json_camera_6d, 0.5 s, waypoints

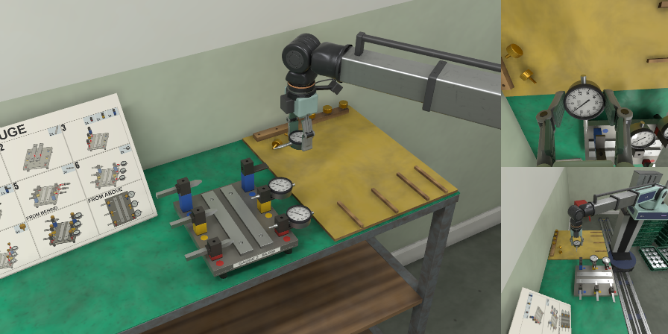R 121 -70 1427, 3 80 60, 44 53 -73, 54. Base. Camera 926, -3 -80 -60
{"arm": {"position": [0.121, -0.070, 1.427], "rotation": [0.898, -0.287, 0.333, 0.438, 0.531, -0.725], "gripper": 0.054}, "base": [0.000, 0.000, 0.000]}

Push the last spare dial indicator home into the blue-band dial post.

{"arm": {"position": [0.073, -0.031, 1.385], "rotation": [0.900, -0.279, 0.335, 0.436, 0.532, -0.726], "gripper": 0.045}, "base": [0.000, 0.000, 0.000]}
